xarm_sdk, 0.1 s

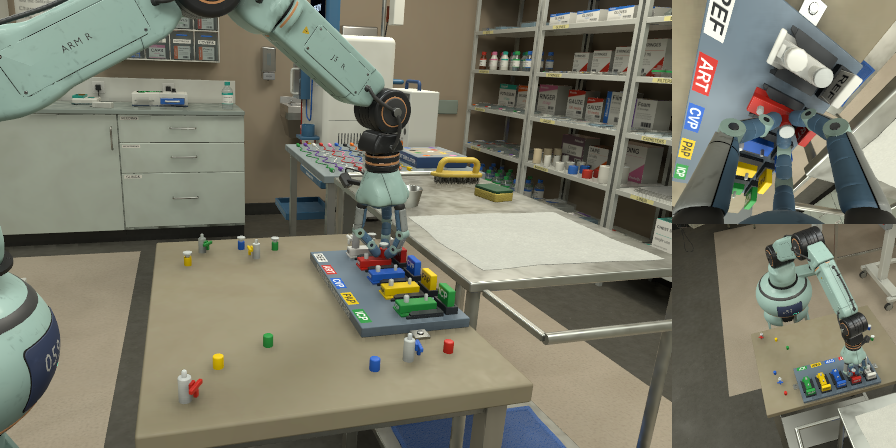R 607 142 51, 8 4 -100, 100 0 8, 11, tips 0 -12 146, 13 8 147, -12 7 146. Base. Camera 262 -757 374, 26 92 -28, 96 -26 4
arm.set_servo_cartesian([607.2, 141.9, 50.5, 175.3, -2.1, 90.3])
arm.set_gripper_position(68)
arm.move_thumb(0.0, -11.9, 146.0)
arm.move_index(13.1, 7.7, 146.7)
arm.move_middle(-12.0, 6.9, 146.3)
base.move(0.0, 0.0, 0.0)

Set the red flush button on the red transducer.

arm.set_servo_cartesian([607.6, 142.0, 50.0, 175.3, -2.1, 90.3])
arm.set_gripper_position(124)
arm.move_thumb(0.0, -18.0, 146.0)
arm.move_index(17.1, 10.7, 146.6)
arm.move_middle(-16.5, 9.9, 146.2)
base.move(0.2, 0.0, 0.0)
